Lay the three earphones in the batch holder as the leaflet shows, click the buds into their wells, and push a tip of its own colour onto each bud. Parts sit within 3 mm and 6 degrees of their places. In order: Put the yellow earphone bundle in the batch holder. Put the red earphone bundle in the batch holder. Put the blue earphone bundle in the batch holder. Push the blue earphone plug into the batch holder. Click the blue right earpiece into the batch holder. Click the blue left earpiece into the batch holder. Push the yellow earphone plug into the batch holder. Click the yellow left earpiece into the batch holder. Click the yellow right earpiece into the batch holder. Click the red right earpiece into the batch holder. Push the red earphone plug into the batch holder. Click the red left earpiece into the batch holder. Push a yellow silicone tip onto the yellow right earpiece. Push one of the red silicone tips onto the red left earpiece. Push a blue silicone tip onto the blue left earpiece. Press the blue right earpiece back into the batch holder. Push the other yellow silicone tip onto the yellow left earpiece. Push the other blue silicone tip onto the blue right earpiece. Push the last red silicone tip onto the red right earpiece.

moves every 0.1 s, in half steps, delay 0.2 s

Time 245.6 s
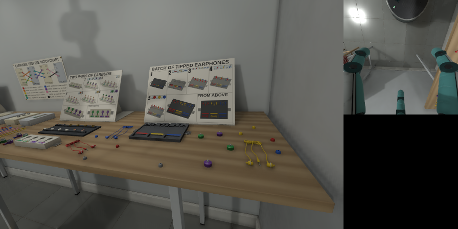C517 R384504284500600500571500570148t500416653i573542653m427542653e338456326

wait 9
R499500502500500498500
R491502521495496487500t500506500i495497500m505497500
R478506545490492476500t500512500i490494500m510494500
R464510575487486472500t500511500i490494500m510494500
R453510597490480476500t500509500i491495500m509495500
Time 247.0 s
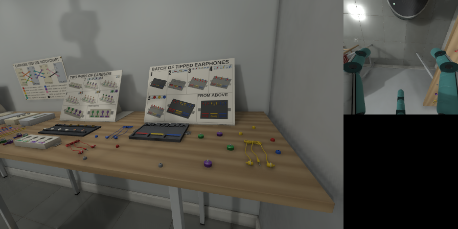C517 R383504287506600498570498571144t500420653i570540653m430540653e336459327

R449512608494474485500t500506500i491495500m509495500
R450514610498470492500t500505500i491495500m509495500
R453516607499468496500t500505500i491495500m509495500
R451516608501466498500t500507500i491495500m509495500
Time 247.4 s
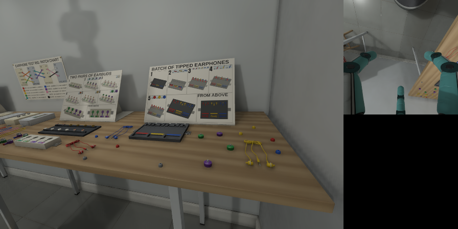C517 R374506307522597493558493581117t500432653i557533653m443533653e316473342

R451514608502464500500t500508500i491495500m509495500
R451514608502462500500t500508500i490494500m510494500
R450514610502460500500t500508500i490494499m510494499
R452514609502458501500t500508499i490494494m510494494
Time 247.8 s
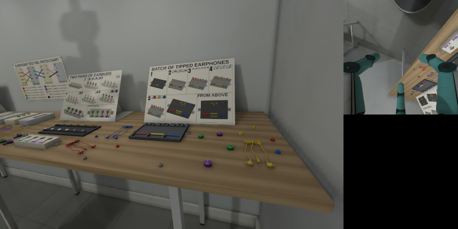C517 R365509329524597498536493593095t500440653i546527653m454527653e299479351

R452514609503456503500t500508499i496497498m504497498
R454514609503456505500t500509500i497498496m503498496
R454514609503456503500t500509496i499500500m501500500
R454516609504454501500t500508499i488493495m512493495
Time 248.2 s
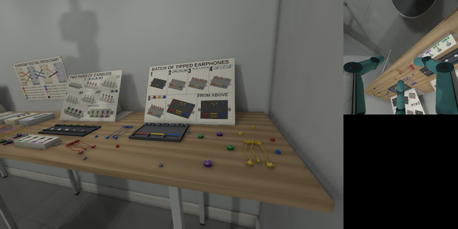C517 R354512352523597506506493600073t500450652i536521649m463521649e284480352

R452516609504454501500t500501501i499500499m501500499
R452514611504452501500t500503499i499500500m501500500
R452514611504452501500t500513495i491495497m509495497
R454516611502454501500t500501497i503502500m497502500
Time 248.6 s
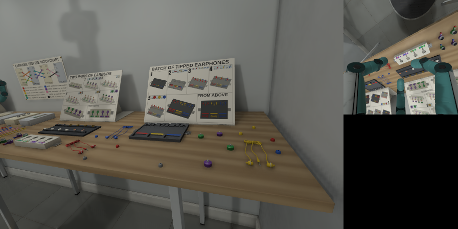C517 R344515375519597514474492596059t500458652i531518647m469518647e279479348

R454514611500454502500t500501500i498499499m502499499
R453514613499454502500t500494499i508505501m492504501
R453514615497456503500t500497499i505503501m495503501
R453514613492456502500
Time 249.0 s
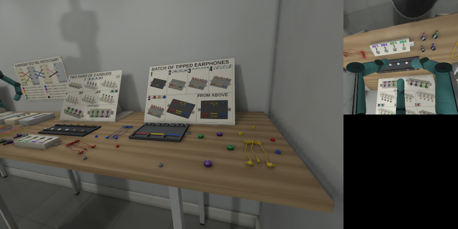C517 R334518398513597519444492583055t500462649i530517646m470517646e283480347

R453514613490456502500
R453514613490458502500
R453514613490460501500
R451512614492462500500
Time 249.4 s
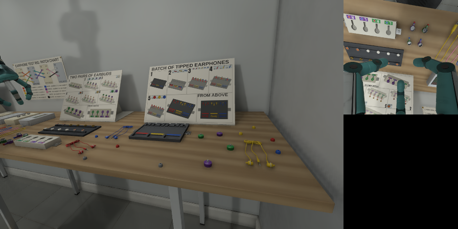C517 R324521421507599515421496562064t500460647i535520647m465520647e288480359

R451512614492464500500
R452512611492466500500
R452512609493470498500
R452512609495472497500
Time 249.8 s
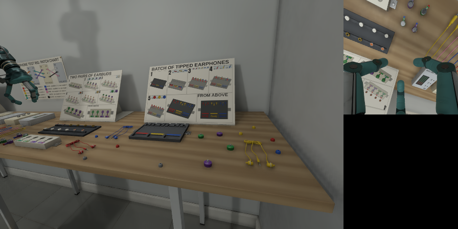C517 R314524444504600509408500539064t500459647i535520647m465520647e289476378

R457510598496476499500
R462508586498480500500
R470506568500486500500
R479504549500492500500
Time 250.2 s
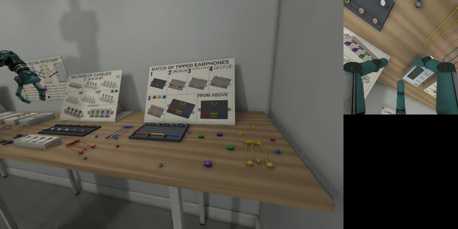C517 R305526466504600505402503520064t500459647i535520647m465520647e286466398

R490502525
hold
hold
hold
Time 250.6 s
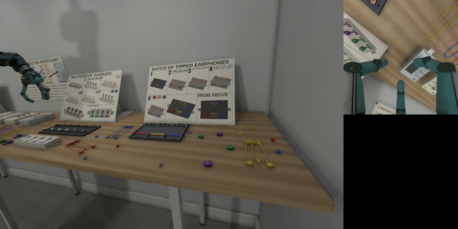C517 R301527474504600504401503515064t500459647i535520647m465520647e284458409

hold
hold
B500500496
B500500490
B500500481
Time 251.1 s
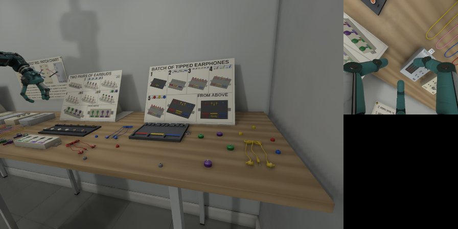C517 R301527474503600505401503515064t500459647i535520647m465520647e284458409

B500500474
B500500466
R502500500 B500500460
B500500453
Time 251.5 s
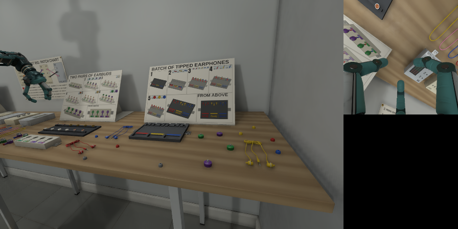C517 R307527473504600505402503520064t500459647i535520647m465520647e287458409

B500500447
B500500441
R501500498 B500500435
B500500430
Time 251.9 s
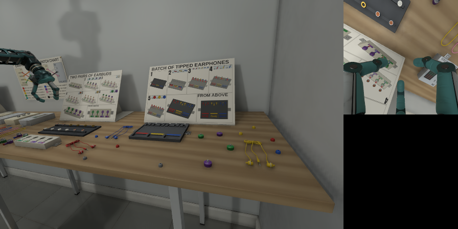C517 R325527467504600504405503532064t500459647i535520647m465520647e296458406

R501500498 B500500425
B500500422
B500500419
B500500416
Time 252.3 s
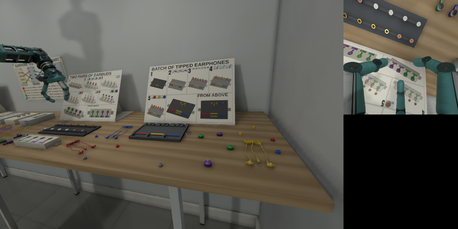C517 R349527453505600503414503551064t500459647i535520647m465520647e309458399

B500500414
B500500413
B500500412
B500500413
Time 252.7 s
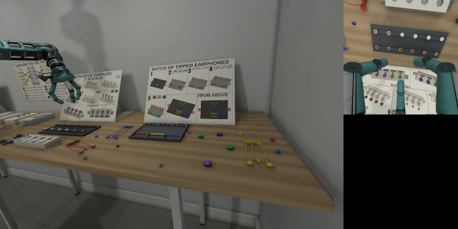C517 R375527431506600502428503570064t500459647i535520647m465520647e323458389

B500500412
B500500414
B500500416
B500500419
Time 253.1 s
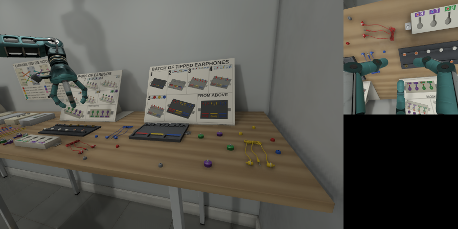C517 R395527402506600500448503585064t500459647i535520647m465520647e334458374

B500500423
B500500428
B500500432
B500500437
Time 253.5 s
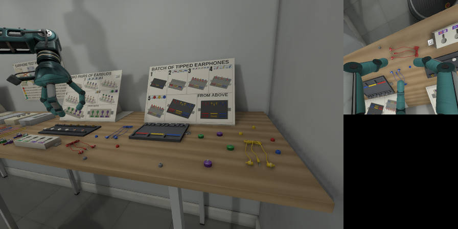C517 R407527368506600499472503596064t500459647i535520647m465520647e341458355

B500500442
B500500448
B500500455
R500500502 B500500462
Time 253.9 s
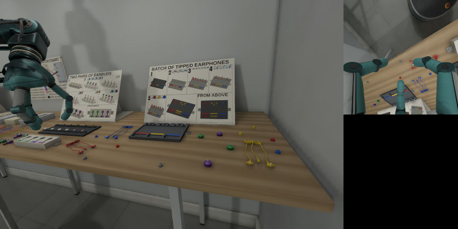C517 R410527346506600498488503599064t500459647i535520647m465520647e343458345

B500500470
B500500477
B500500484
R500500502 B500500491
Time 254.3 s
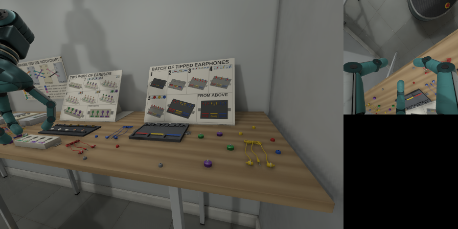C517 R410527330505600497500503600064t500459647i535520647m465520647e343458337

B502500498
B506500504
R500500500 B512500508
B519500511
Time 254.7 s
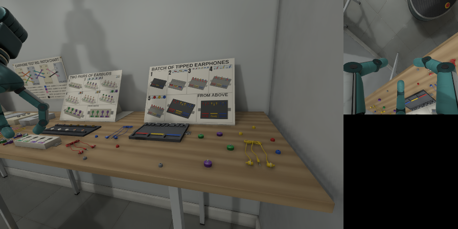C517 R410527326505600497503503600064t500459647i535520647m465520647e344458335

B526500514
R503502497 B532501518
B538501521
R502500501500498500500 B544501523
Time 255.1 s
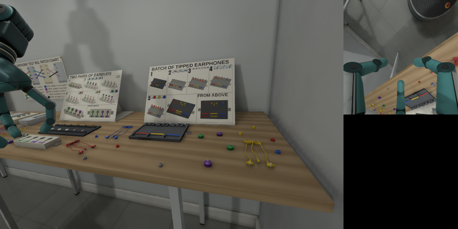C517 R417527325506600497499503600064t500459647i535520647m465520647e352458331

B548501525
R502502500 B553501529
B558502531
B562502533
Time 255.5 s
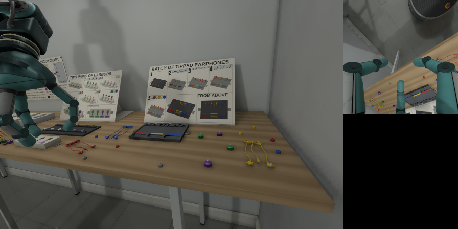C517 R431527325506600498492503600064t500459647i535520647m465520647e363458327

B566502534
B570502535
B571503538
B573503540
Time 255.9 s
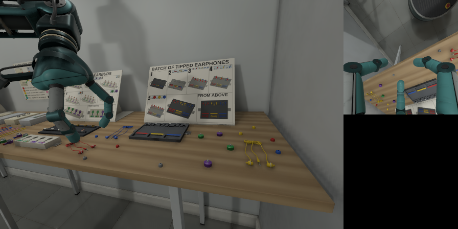C517 R452527325506600498483503598064t500459647i535520647m465520647e385458321

R500500502 B575503539
B576503539
B577503540
B577503540
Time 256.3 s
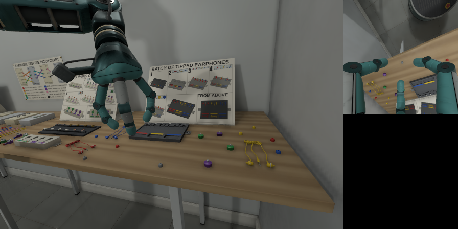C517 R477527328506600499472503596064t500459647i535520647m465520647e411458316

B576503540
B575503539
B573503538
B570503536
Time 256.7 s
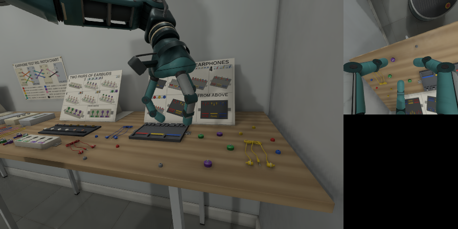C517 R503527334506600500461503592064t500459647i535520647m465520647e439458315

B567502535
B563502532
B559502531
B556502530
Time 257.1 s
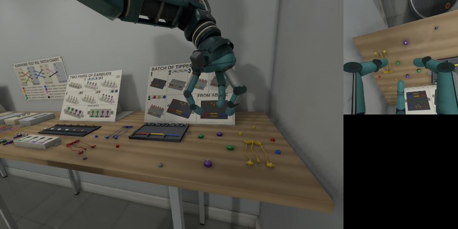C517 R527527343506600500451503587064t500459647i535520647m465520647e465458316

B551502526
B546501524
B541501520
B535501518
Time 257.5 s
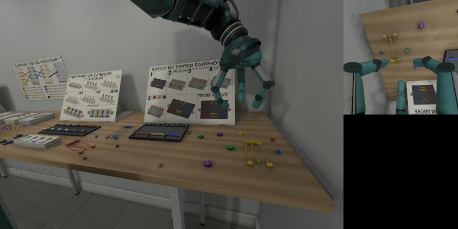C517 R546527352506600501442503582064t500459647i535520647m465520647e489458320

R498498499 B528501515
B522501511
B516501508
B510501505
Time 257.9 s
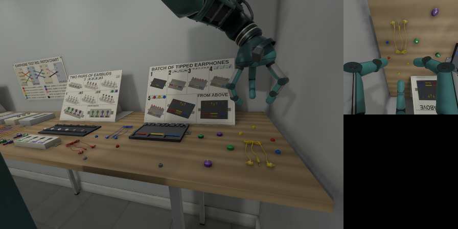C517 R556527357506600501439503579064t500459647i535520647m465520647e498458322

hold
hold
hold
hold
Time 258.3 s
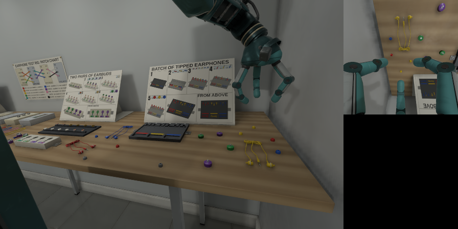C517 R560527359506600501438503578064t500459647i535520647m465520647e502458323

hold
hold
hold
hold
